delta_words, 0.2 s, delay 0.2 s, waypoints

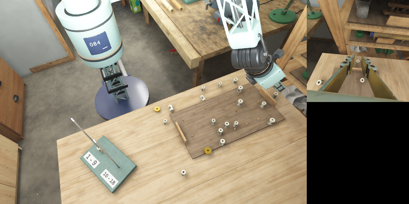R 465 698 545, 62 75 22, 32 1 -95, 28. Camera 805, -10 81 58, 99 12 0

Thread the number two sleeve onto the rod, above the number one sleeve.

R right 22 down 16 away 4 ccw 1 tipright 1
